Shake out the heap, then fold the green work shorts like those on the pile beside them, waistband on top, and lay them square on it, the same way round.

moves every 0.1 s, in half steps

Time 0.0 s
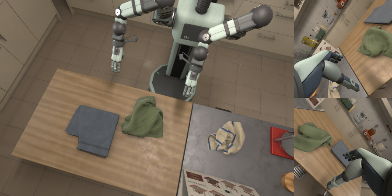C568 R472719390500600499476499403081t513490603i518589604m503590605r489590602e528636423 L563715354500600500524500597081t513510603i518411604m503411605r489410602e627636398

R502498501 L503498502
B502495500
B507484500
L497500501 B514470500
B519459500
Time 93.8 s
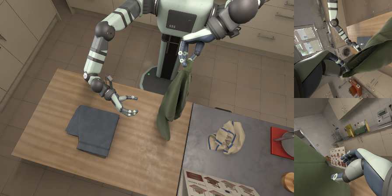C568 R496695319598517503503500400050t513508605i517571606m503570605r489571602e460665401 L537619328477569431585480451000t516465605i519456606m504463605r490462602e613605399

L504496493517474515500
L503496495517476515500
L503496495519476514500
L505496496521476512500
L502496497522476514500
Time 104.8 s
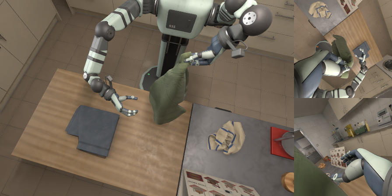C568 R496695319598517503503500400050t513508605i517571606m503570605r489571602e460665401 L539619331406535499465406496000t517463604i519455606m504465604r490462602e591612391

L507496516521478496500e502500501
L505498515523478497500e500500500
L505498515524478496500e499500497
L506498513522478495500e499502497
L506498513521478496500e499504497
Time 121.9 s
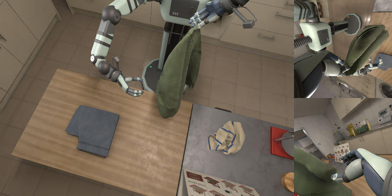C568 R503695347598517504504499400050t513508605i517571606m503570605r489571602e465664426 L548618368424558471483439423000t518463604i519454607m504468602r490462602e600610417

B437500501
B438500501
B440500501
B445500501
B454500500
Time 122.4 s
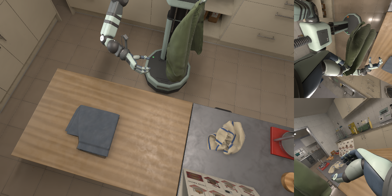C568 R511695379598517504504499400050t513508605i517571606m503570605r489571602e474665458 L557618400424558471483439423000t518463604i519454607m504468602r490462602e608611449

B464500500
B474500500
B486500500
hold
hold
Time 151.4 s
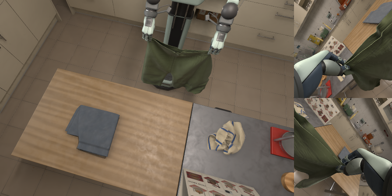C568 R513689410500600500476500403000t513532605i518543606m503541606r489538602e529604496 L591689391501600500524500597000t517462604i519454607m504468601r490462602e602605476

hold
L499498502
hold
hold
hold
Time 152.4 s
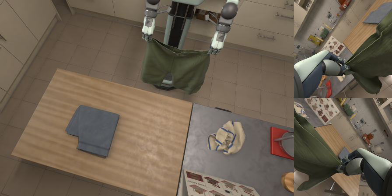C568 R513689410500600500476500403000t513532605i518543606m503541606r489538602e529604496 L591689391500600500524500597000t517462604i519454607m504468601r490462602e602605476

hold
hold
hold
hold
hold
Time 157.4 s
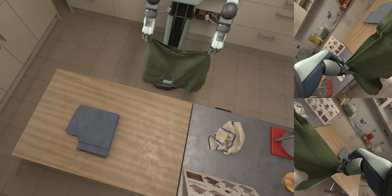C568 R513689410500600500476500403000t513532605i518543606m503541606r489538602e529604496 L591689391500600500524500597000t517462604i519454607m504468601r490462602e602605476

hold
hold
hold
hold
hold
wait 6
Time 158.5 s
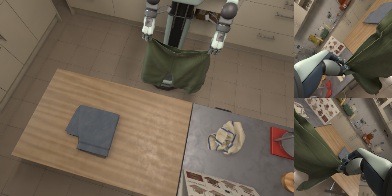C568 R513689410500600500476500403000t513532605i518543606m503541606r489538602e529604496 L591689391500600500524500597000t517462604i519454607m504468601r490462602e602605476

R496506500 L503506499
R493514496 L506514494e514504478
R490518494 L506518490e518504474
R491518495 L506518490e516506474
R491516495 L507518492
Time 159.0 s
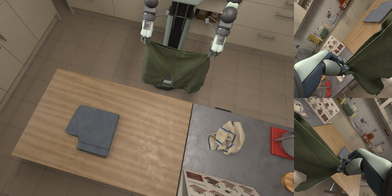C568 R511693409500600500476500403000t513532605i518543606m503541606r489538602e527605492 L592693389500600500524499597000t517462604i519454607m504468601r490462602e604606472

R492514498 L506514494
R495508501 L504506498
Ri496473484
L503498502
hold
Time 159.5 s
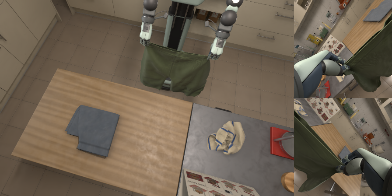C568 R510695408500600500476500403000t513532605i518543606m503541606r489538602e526606490 L592695387500600500524500597000t517462604i519454607m504468601r490462602e605607470

hold
hold
hold
hold
hold
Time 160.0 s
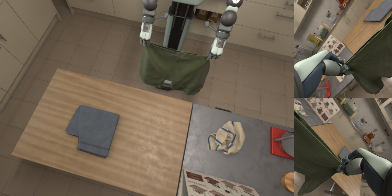C568 R510695408500600500476500403000t513532605i518543606m503541606r489538602e526606490 L592695387500600500524500597000t517462604i519454607m504468601r490462602e605607470

hold
hold
hold
hold
hold
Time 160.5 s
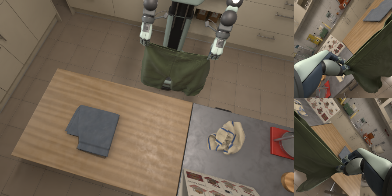C568 R510695408500600500476500403000t513532605i518543606m503541606r489538602e526606490 L592695387500600500524500597000t517462604i519454607m504468601r490462602e605607470

hold
hold
hold
hold
hold
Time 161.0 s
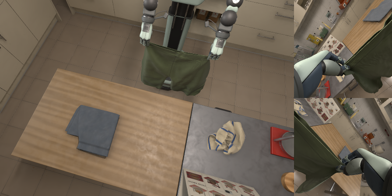C568 R510695408500600500476500403000t513532605i518543606m503541606r489538602e526606490 L592695387500600500524500597000t517462604i519454607m504468601r490462602e605607470

hold
hold
hold
hold
hold
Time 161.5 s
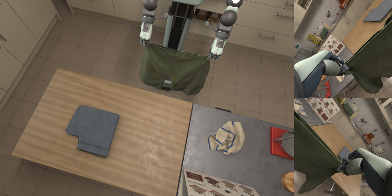C568 R510695408500600500476500403000t513532605i518543606m503541606r489538602e526606490 L592695387500600500524500597000t517462604i519454607m504468601r490462602e605607470

hold
hold
hold
hold
hold
hold
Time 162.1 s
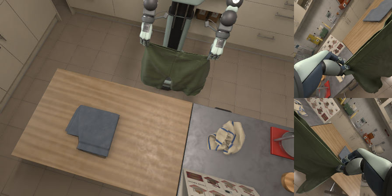C568 R510695408500600500476500403000t513532605i518543606m503541606r489538602e526606490 L592695387500600500524500597000t517462604i519454607m504468601r490462602e605607470

hold
hold
hold
hold
hold
hold
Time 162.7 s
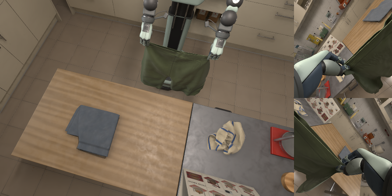C568 R510695408500600500476500403000t513532605i518543606m503541606r489538602e526606490 L592695387500600500524500597000t518462604i519454607m504468601r490462602e605607470

hold
hold
hold
hold
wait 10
R494402468 L490400470
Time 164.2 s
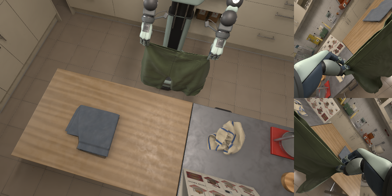C568 R510695408500600500476500403000t513532605i518543606m503541606r489538602e526606490 L592695387500600500524500597000t518462604i519454607m504468601r490462602e605607470

R491320438 L481318442
R495362462 L490362463
R499466497 L499466497
R509590531 L506592532500502500500
R515666556 L511668556
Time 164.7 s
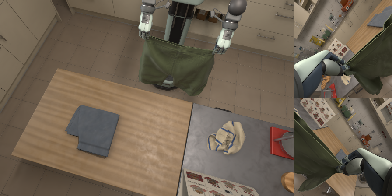C568 R510679402500600500476500403000t513532605i518543606m503541606r489538602e526605493 L590679382500600500524500597000t518462604i519454607m504468601r490462602e607605472

R510622546 L508622545
R502526513 L503524514
R493406473 L495404474
R488328451 L489328449
R492368467 L493368465
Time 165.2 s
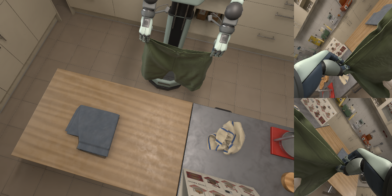C568 R509676401500600500476500403000t513532605i518543606m503541606r489538602e525604494 L590676381500600500524500597000t518462604i519454607m504468601r490462602e608605472

R497466493 L500466496
R507594527 L506594529
R513670555 L509670555e468520480
R510624546 L510624546e472518481
R502526515 L505526515
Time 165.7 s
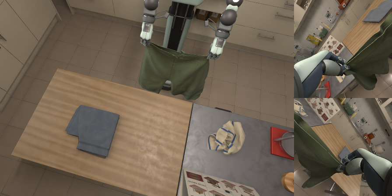C568 R511695407500600501476501403000t513532605i518543606m503541606r489538602e526606490 L591695387501600501524499597000t518462604i519454607m504468601r490462602e604607470

R494404475 L494404475
R488328451 L488328451
R490370466 L493370465
R497468493 L501468494
R504594528 L509594527
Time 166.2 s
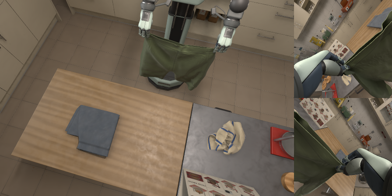C568 R509671400500600500476500403000t513532605i518543606m503541606r489538602e525604494 L590671380500600500524500597000t518462604i519454607m504468601r490462602e608605473

R508670556 L517670553
R506624548 L512624545
R502538520 L506538520
R501500510
hold
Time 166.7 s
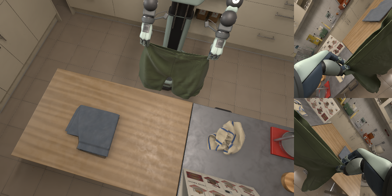C568 R510695408500600500476500403000t513532605i518543606m503541606r489538602e525606490 L592695387501600500524500597000t518462604i519454607m504468601r490462602e605607470

hold
hold
hold
hold
hold
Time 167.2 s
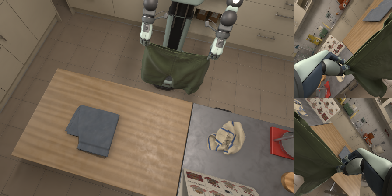C568 R510695408500600500476500403000t513532605i518543606m503541606r489538602e525606490 L592695387501600500524499597000t518462604i519454607m504468601r490462602e605607470

hold
hold
hold
hold
hold
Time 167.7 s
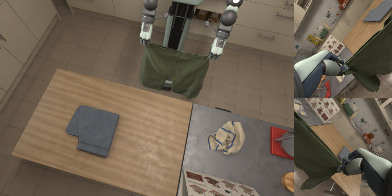C568 R510695408500600500476500403000t513532605i518543606m503541606r489538602e526606490 L592695388501600500524500597000t518462604i519454607m504468601r490462602e605607470

hold
hold
hold
hold
hold
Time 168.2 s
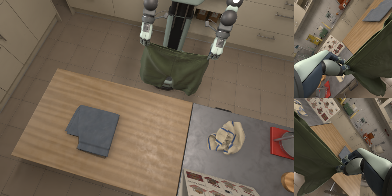C568 R510695408500600500476500403000t513532605i518543606m503541606r489538602e526606490 L592695388501600500524499597000t518462604i519454607m504468601r490462602e605607470

hold
hold
hold
hold
hold
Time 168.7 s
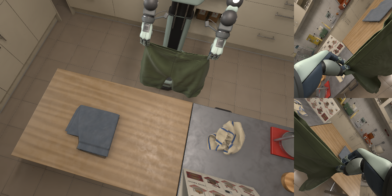C568 R510695408500600500476500403000t513532605i518543606m503541606r489538602e525606490 L592695388501600500524499597000t518462604i519454607m504468601r490462602e605607470

hold
hold
hold
hold
hold
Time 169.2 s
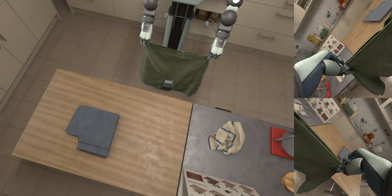C568 R510695408500600500476500403000t513532605i518543606m503541606r489538602e526606490 L592695388501600500524499597000t518462604i519454607m504468601r490462602e605607470

hold
hold
hold
hold
hold
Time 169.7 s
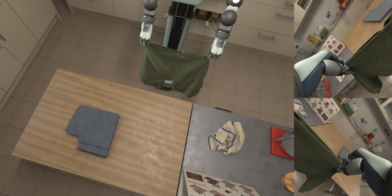C568 R510695408500600500476500403000t513532605i518543606m503541606r489538602e526606490 L592695388501600500524499597000t518462604i519454607m504468601r490462602e605607470

hold
hold
hold
hold
hold
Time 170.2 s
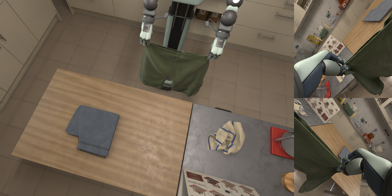C568 R510695408500600500476500403000t513532605i518543606m503541606r489538602e526606490 L592695388501600500524499597000t518462604i519454607m504468601r490462602e605607470

hold
hold
hold
hold
hold
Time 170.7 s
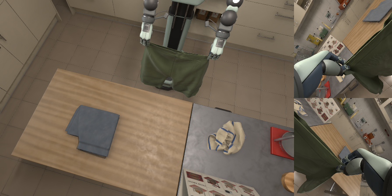C568 R510695408500600500476500403000t513532605i518543606m503541606r489538602e526606490 L592695388501600500524499597000t518462604i519454607m504468601r490462602e605607470

hold
hold
hold
hold
hold
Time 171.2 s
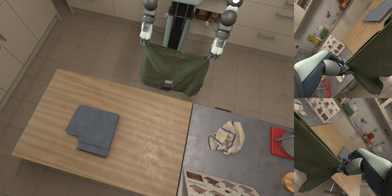C568 R510695408500600500476500403000t513532605i518543606m503541606r489538602e526606490 L592695388501600500524499597000t518462604i519454607m504468601r490462602e605607470

hold
hold
hold
hold
hold
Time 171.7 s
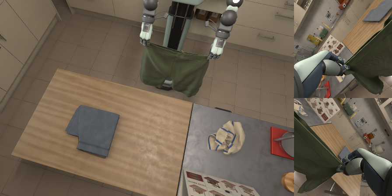C568 R510695408500600500476500403000t513532605i518543606m503541606r489538602e526606490 L592695388501600500524499597000t518462604i519454607m504468601r490462602e605607470

hold
hold
hold
hold
hold
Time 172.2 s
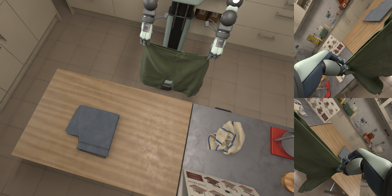C568 R510695408500600500476500403000t513532605i518543606m503541606r489538602e526606490 L592695388501600500524499597000t518462604i519454607m504468601r490462602e605607470

hold
hold
hold
hold
hold
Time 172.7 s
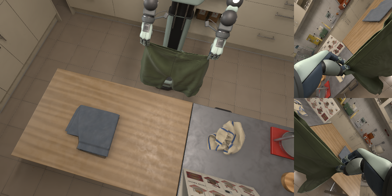C568 R510695408500600500476500403000t513532605i518543606m503541606r489538602e526606490 L592695388501600500524499597000t518462604i519454607m504468601r490462602e605607470

hold
hold
R501502503e506508494 L501500503
R501510503e506516494 L501510503e498516496
R501522503e500528496 L501522503e498528496
R499532502e498538496 L501532503e500538496
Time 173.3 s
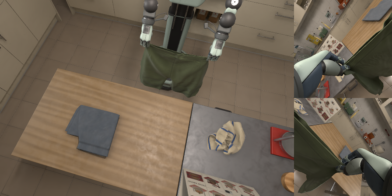C568 R510699408500600500476500403000t513532605i518543606m503541606r489538602e526609490 L592699388501600500524500597000t518462604i519454607m504468601r490462602e604610470

R498542503e499544495 L501542503e501544494
R498552503e498546492 L501550503e499548490
R501546503e498546492 L501546503e498546492
R501538503e498542496 L502540501e500544496
R501534503e498542499 L501536503e502542497
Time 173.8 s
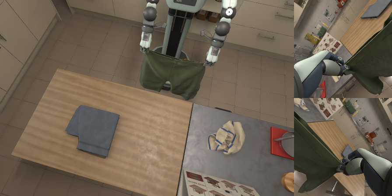C568 R510712408500600500476500403000t513532605i518543606m503541606r489538602e526621489 L592712387501600500524499597000t518462604i519454607m504468601r490462602e604622469

R500536504e498542496 L502536504e502542497
R500538504e498544496 L502538504e500542496
R499540502e498542496 L501538503e500542496
R499538502e499542495 L501538503e500542496
R499536502e499542497 L502538501e500542496
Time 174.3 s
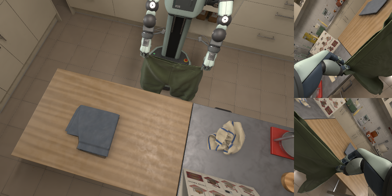C568 R510723408500600500476500403000t513532605i518543606m503541606r489538602e526632489 L592723388501600500524499597000t518462604i519454607m504468601r490462602e604633469

R501538503e499542497 L502538501e500544496
R500538504e498542496 L501538503e499544497
R500536504e498540499 L501534503e501540498
R499536502e499542497 L501534503e501542498
R499534502e498542499 L501532503e501542498
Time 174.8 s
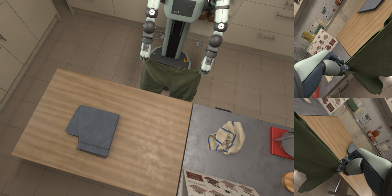C568 R510735408500600500476500403000t513532605i518543606m503541606r489538602e526646489 L592735388501600500524499597000t518462604i519454607m504468601r490462602e604647469

R501528503e498540503 L501528503e502540501
R501514503e499526502 L502516501e503526499
Re498510499
hold
hold
L501500503
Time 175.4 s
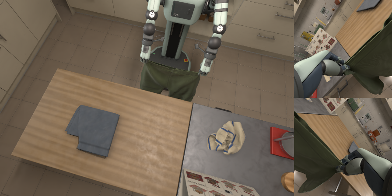C568 R510737408500600500476500403000t513532605i518543606m503541606r489538602e526649490 L592737387501600500524500597000t518462604i519454607m504468601r490462602e605650470

hold
hold
hold
hold
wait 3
B501500500
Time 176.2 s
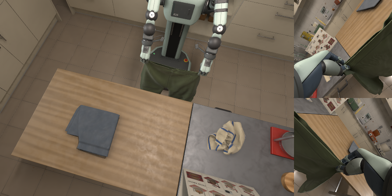C568 R510737408500600500476500403000t513532605i518543606m503541606r489538602e526649490 L592737388501600500524500597000t518462604i519454607m504468601r490462602e605650470

B505500500
B511500500
B517500499
B524500499
B530499499
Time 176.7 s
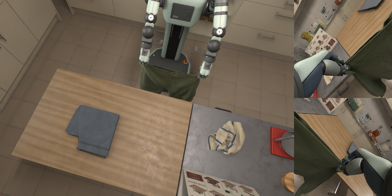C568 R509737401500600500476500403000t513532605i518543606m503541606r489538602e524649483 L590737381501600500525500597000t518462604i519454607m504468601r490462602e603650462

B535499500
B539500499
B543500499
B547499499
B550499499
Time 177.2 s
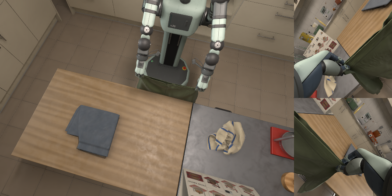C568 R503737379500600500476500403000t513532605i518543606m503541606r489538602e519649461 L584737359500600500525500597000t518462604i519454607m504468601r490462602e597650441

B553499498
B555500498
B555500499
B556499499
B556499499
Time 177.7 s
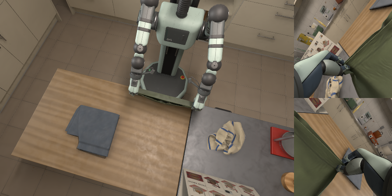C568 R494737350500600500475500403000t513532605i518543606m503541606r489538602e511649432 L576738329501600500525499597000t518462604i519454607m504468601r490462602e589650411

R498498503 B555499498
B552499498
B549499499
B546500499
B542500499
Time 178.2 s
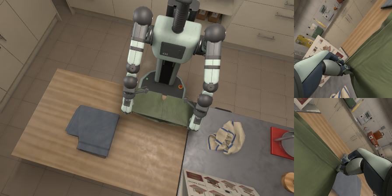C568 R486738323500600500475501403000t513532605i518543606m503541606r489538602e503649405 L567738301501600501526499597000t518462604i519454607m504468601r490462602e581650384

B538499499
B532499499
B527500499
B521500500
B515500500
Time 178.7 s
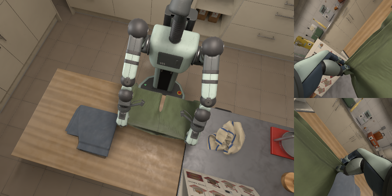C568 R481738307500600500474500403000t513532605i518543606m503541606r489538602e499649389 L562738285501600500526499597000t518462604i519454607m504468601r490462602e577650368

B509500500
hold
hold
hold
hold
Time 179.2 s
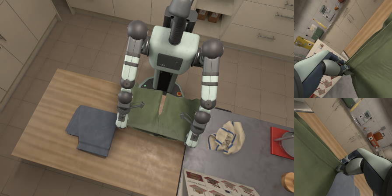C568 R481737305500600500474500403000t513532605i518543606m503541606r489538602e498649387 L562737283501600500526500597000t518462604i519454607m504468601r490462602e576650365

hold
hold
hold
hold
hold
